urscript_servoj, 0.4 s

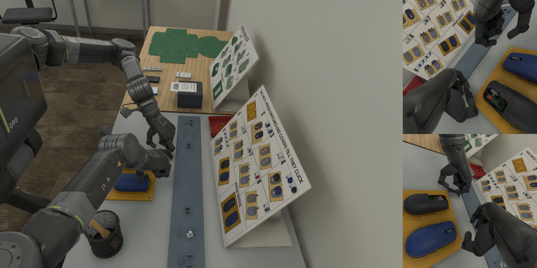R joints 87 42 -93 118 61 -55 40, 432 -55 867, -5 1 -100, 72 70 -3, 11, tips 18 28 106, 18 66 108, 6 43 74, -9 40 66, -21 39 59. L joints 69 45 -78 118 52 -67 51, 437 95 830, -13 -5 -99, -90 43 10, 14, tips 18 -27 107, 18 -67 108, 6 -44 68, -10 -41 61, -22 -40 55. Torso joints 250. Base. Camera 525 -576 1493, 6 76 -65, 100 -2 7
servoj([1.5170, 0.7395, -1.6260, 2.0612, 1.0695, -0.9590, 0.6975]) # right
rq_move(225) # right
set_thumb([0.018, 0.028, 0.106]) # right
set_index([0.018, 0.066, 0.108]) # right
set_middle([0.006, 0.043, 0.074]) # right
set_ring([-0.009, 0.040, 0.066]) # right
set_little([-0.021, 0.039, 0.059]) # right
servoj([1.2113, 0.7890, -1.3666, 2.0615, 0.9035, -1.1727, 0.8871]) # left
rq_move(217) # left
set_thumb([0.018, -0.027, 0.107]) # left
set_index([0.018, -0.067, 0.108]) # left
set_middle([0.006, -0.044, 0.068]) # left
set_ring([-0.010, -0.041, 0.061]) # left
set_little([-0.022, -0.040, 0.055]) # left
set_torso([0.250])
set_base([0.000, 0.000, 0.0000])

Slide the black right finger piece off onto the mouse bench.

servoj([1.4714, 0.5730, -1.6180, 2.1315, 0.8346, -1.2190, 1.2308]) # right
rq_move(224) # right
set_index([0.017, 0.065, 0.108]) # right
set_ring([-0.010, 0.040, 0.065]) # right
servoj([1.2483, 0.8732, -1.3540, 2.0350, 1.0687, -1.0640, 0.5816]) # left
set_thumb([0.018, -0.026, 0.107]) # left
set_index([0.017, -0.067, 0.108]) # left
set_middle([0.006, -0.043, 0.074]) # left
set_ring([-0.010, -0.041, 0.064]) # left
set_little([-0.021, -0.040, 0.059]) # left
set_base([0.000, 0.000, -0.0001])
